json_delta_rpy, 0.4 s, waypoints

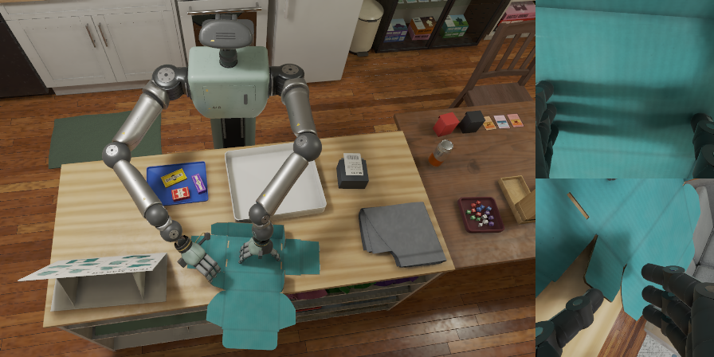R 735 -95 76, 44 52 -73, 47 56 68, 36, tips 0 -30 145, 23 24 146, 0 24 147, -23 24 147. L 663 97 19, 9 -3 -100, 11 99 -2, 126, tips 0 75 146, 23 -74 147, 0 -74 147, -23 -74 147. Base. Camera 1189 32 1584, -49 7 -87, 6 100 4

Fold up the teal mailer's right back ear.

{"right": {"position": {"x": 1.8, "y": -3.5, "z": 15.1}, "rotation": {"roll": 0.8, "pitch": -0.1, "yaw": 0.2}, "grip": 0.21, "thumb": {"thumb_x": 0.0, "thumb_y": 9.8, "thumb_z": -0.9}, "index": {"index_x": 0.0, "index_y": 0.8, "index_z": 0.4}, "middle": {"middle_x": 0.0, "middle_y": 0.5, "middle_z": -0.7}, "ring": {"ring_x": 0.0, "ring_y": 0.5, "ring_z": -0.7}}, "left": {"position": {"x": -1.9, "y": 3.2, "z": -22.5}, "rotation": {"roll": 0.7, "pitch": -0.4, "yaw": 0.5}, "thumb": {"thumb_x": 0.0, "thumb_y": 1.7, "thumb_z": -1.3}, "index": {"index_x": 0.0, "index_y": -1.6, "index_z": -0.5}, "middle": {"middle_x": 0.0, "middle_y": -0.4, "middle_z": -0.7}, "ring": {"ring_x": 0.0, "ring_y": 0.8, "ring_z": 0.1}}, "base": {"forward": 0.0, "left": 0.1, "turn_left": 0.1}}
